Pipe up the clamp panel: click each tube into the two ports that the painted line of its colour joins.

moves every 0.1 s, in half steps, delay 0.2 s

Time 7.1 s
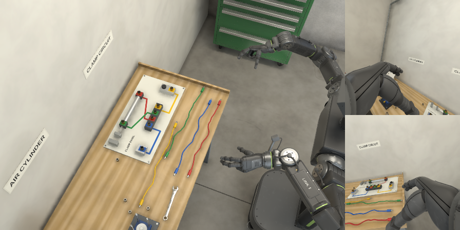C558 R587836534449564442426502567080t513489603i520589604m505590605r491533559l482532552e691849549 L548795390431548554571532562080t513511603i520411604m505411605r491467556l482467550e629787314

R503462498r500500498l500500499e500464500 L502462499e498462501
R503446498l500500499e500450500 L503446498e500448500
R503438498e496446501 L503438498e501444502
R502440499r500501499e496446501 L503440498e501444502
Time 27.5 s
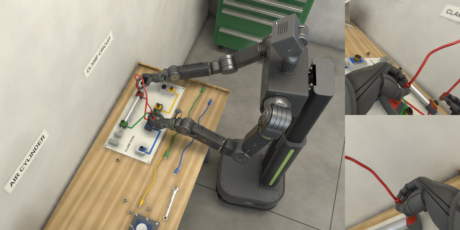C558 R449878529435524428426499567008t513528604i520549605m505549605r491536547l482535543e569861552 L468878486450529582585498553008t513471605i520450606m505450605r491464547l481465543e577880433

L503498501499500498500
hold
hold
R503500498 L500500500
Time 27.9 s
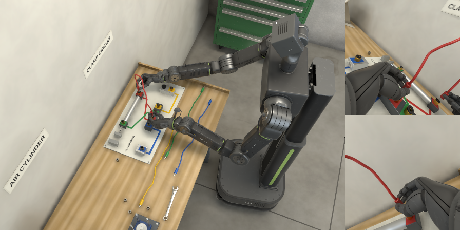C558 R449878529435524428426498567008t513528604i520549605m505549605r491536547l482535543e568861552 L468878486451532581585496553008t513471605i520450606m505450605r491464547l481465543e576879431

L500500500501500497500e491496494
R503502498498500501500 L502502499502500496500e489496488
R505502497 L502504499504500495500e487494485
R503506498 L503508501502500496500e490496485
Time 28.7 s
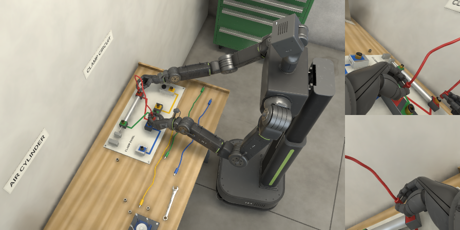C558 R449880528435523428426499567008t513528604i520549605m505549605r491536547l482535543e568861552 L467880486452532582585492552008t513471605i520450606m505450605r491464547l481465543e574878427

Rt502516494m500491495
R502502499 L501502502
R502502499500500500500
hold
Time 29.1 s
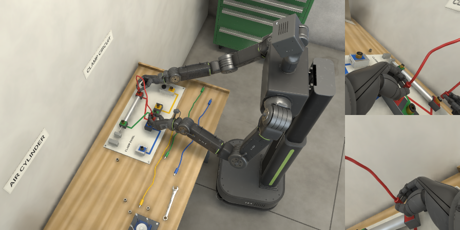C558 R449880528434523428426498567008t513528604i520549605m505549605r491536547l482535543e568861553 L468881485452532582585493552007t513470605i520450606m506450605r491464547l481465543e573878426

hold
hold
R502504499t502519492i498491497m499489495 L501506502t503479491i498512495m499509495
R502508499499500498500t503526488i498488495m498486492 L501510502t504473487i497516494m499512494
R503514498i498487495m498485492 L502514503497500499500t504472486i497516493
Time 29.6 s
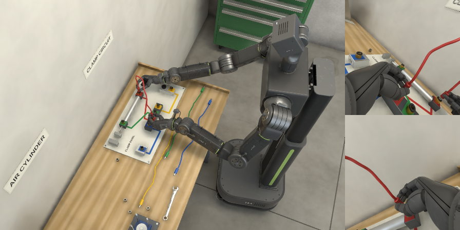C558 R449881528434523428426498567008t513528604i520549605m506549605r491536547l482535543e568861553 L467881485452532582585493552007t513470605i520450606m506450605r491464547l481465543e573878426

R503518498499500498500t502520492i498489496m500488494 L502518503t502478490i498513495m499510495
R502516496t500506498i499496499m504496499 L502516503497500499500t500493498i500505499m499504499
R502508496498500497500t499498500i499500499m504501500 L501510502t499501501i500500499m499500500
R502500496t497498500i499501499m501502500 L502502499t499502500i499499500m500499500
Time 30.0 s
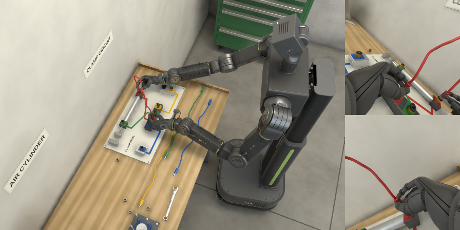C558 R449882529434522428426499567007t515530604i521550605m501549605r491536547l482535543e567860553 L467882486452533581585493553007t514469604i520450606m506450605r491464547l481465543e573878426

R502492499t497498500i499502500m501502500 L500494500t498502500i499499500m500498500
R503490501t499497500i500502500m501503500 L502490499t499502500i500498500m500497500
R503488501503498501500i500502500 L502490499497502502500t499505500i500496500m500495500r500501501l500500501
R503488498511496502500t500498500m500502500 L503490501491504504500m500497500
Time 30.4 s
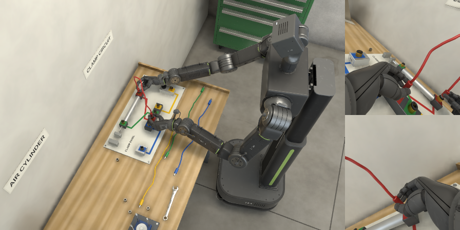C558 R449883528435523428426500567012t514527604i520552605m506551605r491536547l482535543e568860553 L467883486452533581585494553011t514472605i520448606m505449605r491464547l481465543e574878426

R503486498520492501500t499499500i500502500m499502500r500500501l500500501 L501488502481508508500t500503500i500498500r500502505l501502504
R502484496531490499500r500498505l500498504 L501486504473512511500r500501503l501502505
R501482497536488500500t499499501r500499504l500499503 L498484504469516511500r500501503
R501482494539486500500r500499506l501499505 L499482506467516512500r500500504
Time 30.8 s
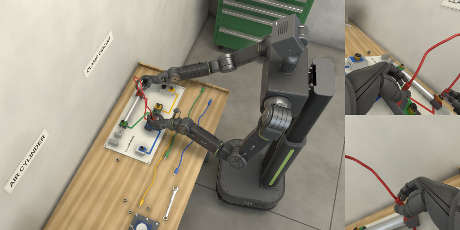C558 R449881528436527428424496565016t514525604i520554605m506554605r491536547l482535543e568860554 L467881486453537580586498551019t513477605i520444606m505445605r491465549l481465544e572877425

R501482494540486499500l501499503 L501484504466516513500l500500501
R501482494540486499500r500499504l501499503 L501482504466516513500r500500503l500500501
R501482494540486499500r500500502 L501484504465516512500l500500501e462470468
R501480494539486500500l500500501 L499484506465516512500r500500501
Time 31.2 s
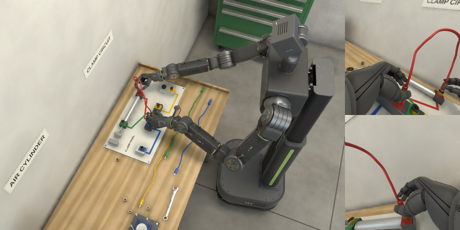C558 R448879528442544431419482556018t513524605i520555605m505555605r491534553l482533548e566857557 L467879487457549576590514541019t513477605i520445606m505445605r491466554l482467548e567874420

R501482494539486500500r500500501 L499484506467516512500l501500501
R502486496533488499500 L501486504473514511500
R502488496526492499500e486474514 L502488503478510507500
Re489482509 L502492503486506504500
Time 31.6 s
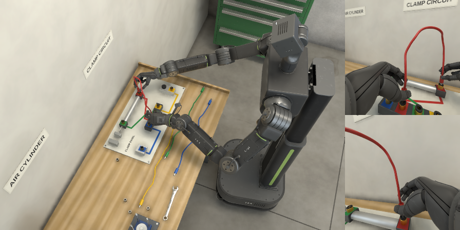C558 R448876527448560440415469543018t513524605i520555605m505555605r491534555l482533550e564854561 L466877487460562568592529527019t513477605i520445606m505445605r491466555l482467549e561869414

hold
hold
hold
R502496499t500504500i500499501m500498501 Lt500496499i500505499m500503500
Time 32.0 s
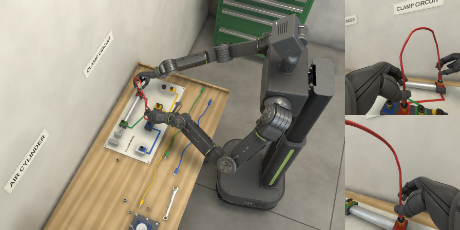C558 R448875527450567445414465536018t513524605i520555605m505555605r491534556l482533550e563851563 L466875488461567563592535520019t513477605i520445606m505445605r491466555l482467550e559867413

Rt500506500i500497501m500496501 L500498500t500493499i500507499m500505500
R502498499500498500500i500496500m500496500 Lt500494500m500505500
R502498499t500506500i500493500m500494500 L498498501i500505500m500505500
R500498500t500505500i500494500m500494500 Lt500496500i500504500m500505500
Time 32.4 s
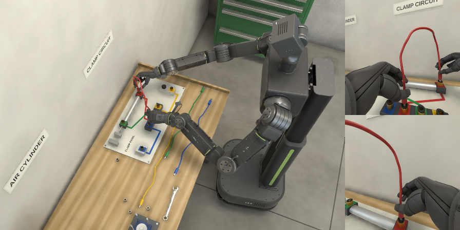C558 R448875526450567445414465536013t513528605i520554606m505552606r491534556l482533550e562850563 L466875488461567563592535520011t513473604i520450605m505448605r491466555l482467550e559867413

Rt500505500i500494500m500495500 Lt500495500i500504500m500505500
Rt500506499i500493499m500494499 L502500499t500494500i499505500m500505500
R503502501t500508499i500492499m500494499 L502502499t500493500i499505500m500505500
R504506502t500505499m500494499 L503506498t500493499i499506499m500505499
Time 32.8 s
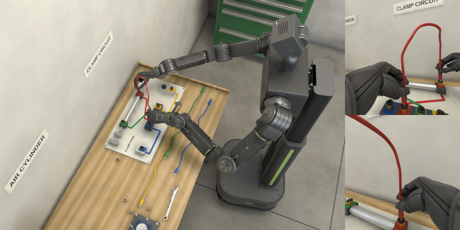C558 R448875527450567445413465535003t513531605i520548606m505547606r491534556l482533550e562849563 L466875488461567563592535520004t513470605i521453605m505454605r491466555l482467550e558866413

R504512502t500504499i499497499m500493499 L503512498t500496498i499507498m500506499
R502516503t501511497i497493498m499495498 L502514499t501488497i499505499m500504498
R501516502t502523492i496489496m498490494r500500498l501500499 L500516500t502477492i497509497m499509495r500500498l500500499
R499516503t503534485i495485493m498486491l501500498 Lt503467485i496514494m498513492l500500498
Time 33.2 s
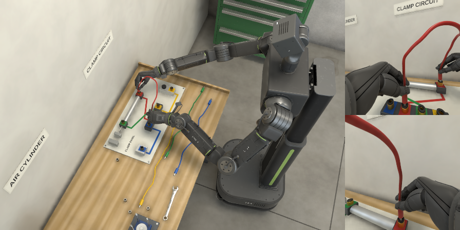C558 R448875527450566444413465535002t513530606i521544606m506544607r491534556l482533550e562849563 L466876487461567563592535520001t513470606i521457606m506457606r491466555l482467550e559866413

Rt504536482i495484492m498483489r500500497 Lt504466482i495516492m498517490r500500497
Rl501500498 Lt504467483i497516492l501500498
Rm499482490r500500498l501500498 Lr500500498l501500498
Rr500500498 Lr500500498
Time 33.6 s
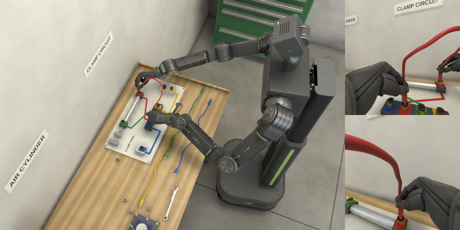C558 R448876527450566444413465535000t513533606i520541605m506546606r491534553l482533548e562849563 L466876487461567563592535520000t512466605i517457606m505455606r491466553l482467548e559867413

Rr500500498l500500498 Li496514493m499517490r500500498l500500498
Rr500500498l500500498 Lr500500498l500500498
Rr500500498 Lr500500498
Rr500500498l500501498 Lr500499498l500499498
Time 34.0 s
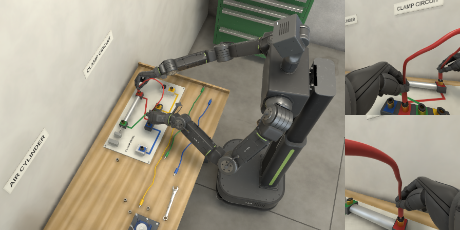C558 R448876527450566444413465535000t513534605i520541605m505546606r492534551l482533546e562849563 L466876487461567563592535520000t514465605i519458605m505455606r492466551l482467546e559867413

R501512502t505537479i495484492m498480488r500501498 L501510502t504465480i496517492m498519489r500499498
R501516502t505538478 L501514502t504464478i496517491m498519488
R499520503r500501499l500501499 L502520503r500499499l500499499
R499526503i495484491r500501499 L499526503r500499499
R497532502 L498530504i495516492
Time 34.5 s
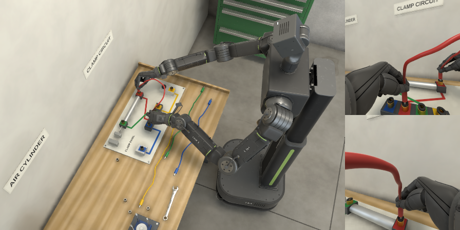C558 R448876527450566444414464535000t513534605i519541605m506546606r492534548l482534543e562849563 L467877487460567563591535520000t514465605i520459605m506455606r492465548l482466543e559867413

R497534502r500501499l500501500 L495532503r500499499
Rm497479488 L497532502
R497532502
L497526502
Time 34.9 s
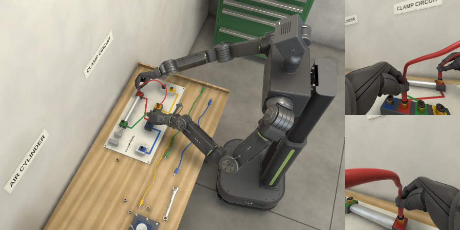C558 R449878527450566444414464535000t513535605i520540605m506547606r492535547l482535543e561849562 L467878487460566563591536520000t514464605i520459605m506455606r492464547l482465543e560868414

R498526501
hold
hold
R498522501 L497522502
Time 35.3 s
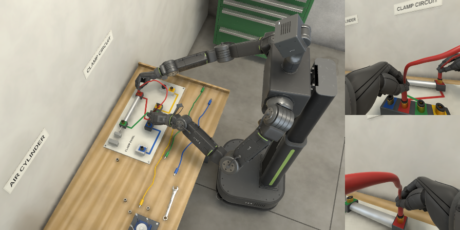C558 R449878527449566444414464535000t513535605i520540605m506547606r492536547l482535543e561850562 L467878487460566563591536520000t514464605i520459605m506454606r492464547l482465543e560868414

R498516501t504530483i496488494m497483490r500500501l500499501 L497516502t503471484i496512494m497516491r500500501l500500501
R500506500t501511494i499501499m499495496r500498502l500500502 L498508501t500490494i499500498m498504496r500502503l501501503
R502498499t500492499i501513501m499506499r500500505l501498505 L500500500t498509499i501488500m499493498r500503505l501502506
R503494498t499487499i502517501m499510499r500499507l500499503 L500496500t498515500i501484501m499489499r500501504l500501504
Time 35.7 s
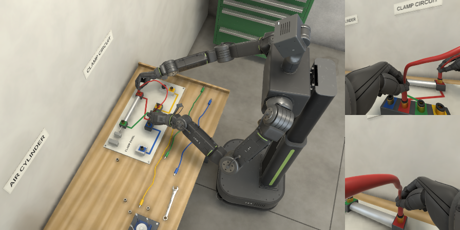C558 R449878527450566444414464535000t513535605i520540605m507547606r492536548l481535543e562850562 L467878487460566563591536520000t515464605i520459605m507454606r492464547l482465543e560868414

R504492499t499484500i500517500m499510500l500499502 L501492497t498517501i501484501m500489501r500500503
R507490503i499509500m499506500r500499503l500500501 L506490494t497515501i499492501m500493501r500500502l500500501
R512488507t499496500i499502500m500501500 L511490491t499504500i499498500m500498500l500500501
R518488517r500500501l500500501 L514490481t500499500i499501500m500501500r500500502l500500501
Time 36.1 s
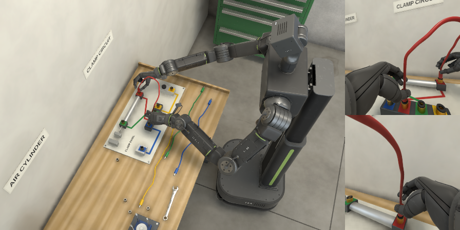C558 R449877527451567445413465535024t513521604i520558605m505557605r492534555l482534547e563851563 L467878487461567563592535520024t513479604i521442605m505443605r492466553l482467548e560868412

R524486525t500502500i500498500l500500501 L517488472l500500501
R535484534499502498500l500500501 L524484460502500499500r500500502e510486454
R548480540498502497500l501499502 L533480452502498496500t500499500l501501501
R569484545496504491500 L541482443503496491500
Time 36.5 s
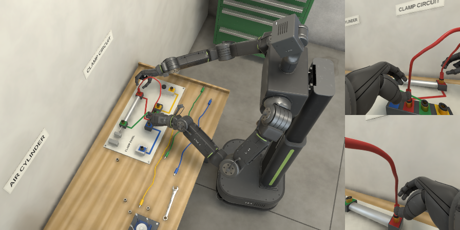C558 R452875531450567445413465536022t512522604i520557605m506557605r492534556l482534548e567852568 L470875482461567563592534520023t513479604i520443605m505443605r492466555l482467549e562867407

R587488550493508486500 L550486438504494485500
R602494552489510481500 L555494434504490478500
R614500551487512477500 L558500432507488474500
R618502551488514475500 L558502432507488471500
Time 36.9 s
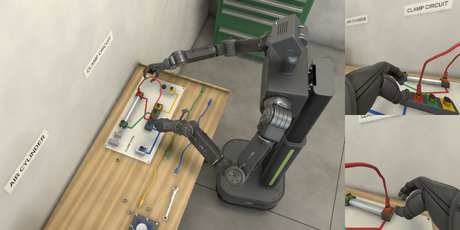C558 R464873539452568445413472540022t512522604i520557605m506557605r492534556l482533550e575855577 L476873473464568563593528523022t513478604i520443605m505443605r492466555l482468550e566864399

R618504551487514473500 L559502429507488471500
R620504550489512473500 L558502432504490473500e533456434
R621504547493512476500 L559502437500492476500e533450437
R622502541498510479500 L559500448495498479500e529448442
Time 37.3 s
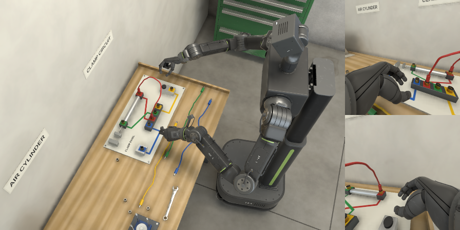C558 R488873550459571443414491550022t512522604i520557605m506557605r492534556l482533550e595857591 L488873459472571564594509532022t513478604i520443605m505444605r492466555l482468550e575858384

R624502537505508482500 L560500457490502485500e528448448
R623500533510506483500 L561500466486506490500e523444451
R624500530514506486500 L561498469483510492500e520442455
R621500530515504487500e586418553 L559498473483512492500e518440459
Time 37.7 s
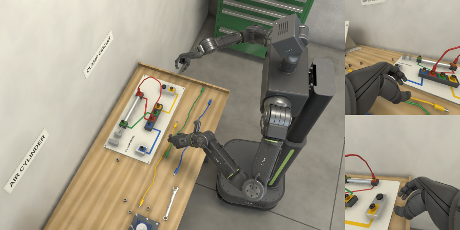C558 R510873557464577447417499556022t512522604i520557605m506557605r492534556l482533550e613851601 L499874450479577560595501532022t513478604i520443605m505444605r492466555l482468550e580848374

R614500527515504490500e578406549 L555498475484512494500e514440464
R590498519511502491500 L543500481487508494500e510450472
R564500513507502493500 L532500486491506497500
R534500508
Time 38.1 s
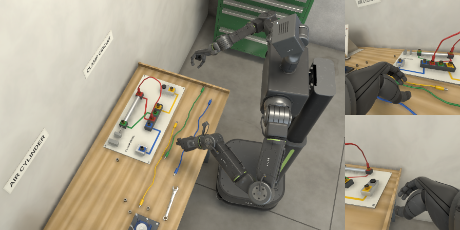C558 R530873562467583455419499558022t512522604i520557605m506557605r492534556l482533550e627836610 L509874446486583553597500526022t513478604i520443605m505444605r492466555l482468550e584838367

L508500497497502499500
R506500501502500499500
hold
hold
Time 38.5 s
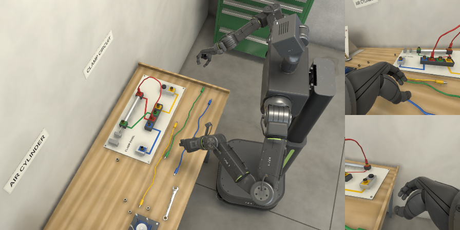C558 R534873563469585457419500558022t512522604i520557605m506557605r492534556l482533550e629830611 L511874445487585552597500524022t513478604i520443605m505444605r492466555l482468550e584835366

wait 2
L501498497
R500502500
hold
L502500499
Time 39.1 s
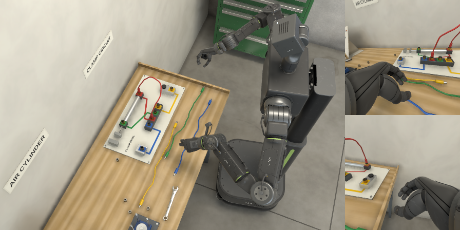C558 R534874563469585457419500558022t512522604i520557605m506557605r492534556l482533550e629831611 L511874444487585551597500524022t513478604i520443605m505444605r492466555l482468550e584834366

hold
hold
B499502498
B496509494
R503498498 B492520487
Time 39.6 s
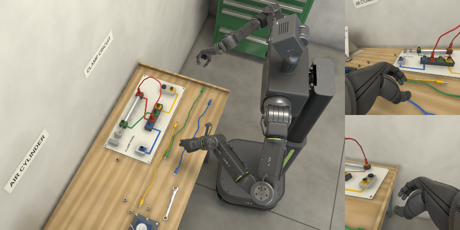C558 R534874563469585457419500558022t512522604i520557605m506557605r492534556l482533550e629831611 L511874444487585551597500524022t513478604i520443605m505444605r492466555l482468550e584834366

B488530480
B485539474
B482547469
B480554465
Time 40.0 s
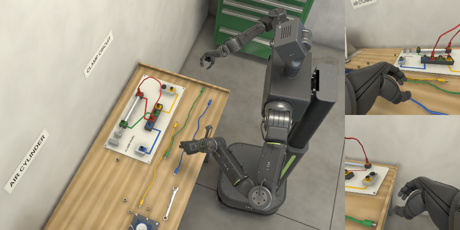C558 R542874556466585459422500563022t512522604i520557605m506557605r492534556l482533550e639831598 L511874439490585552598500519022t513478604i520443605m505444605r492466555l482468550e580834355

B478558462
B477560460
B477562459
B477561460
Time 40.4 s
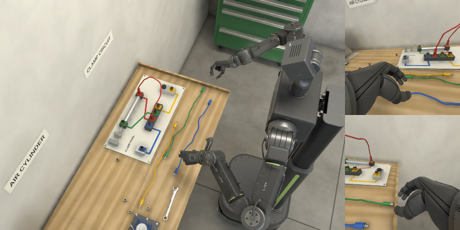C558 R553874541463585463429500570022t512522604i520557605m506557605r492534556l482533550e652831577 L511874427495585553600500509022t513478604i520443605m505444605r492466555l482468550e572834341

B478558461
B480554464
B482548468
B485540474
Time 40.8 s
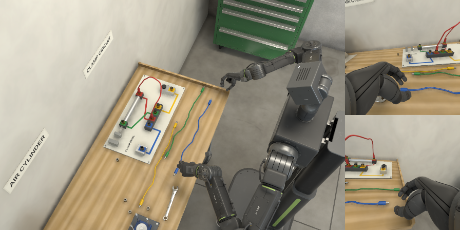C558 R565874519458585468439499579022t512522604i520557605m506557605r492534556l482533550e670831538 L509874412503585553600500495022t513478604i520443605m505444605r492466555l482468550e556835316

B488531479
B491522485
B495511492
hold
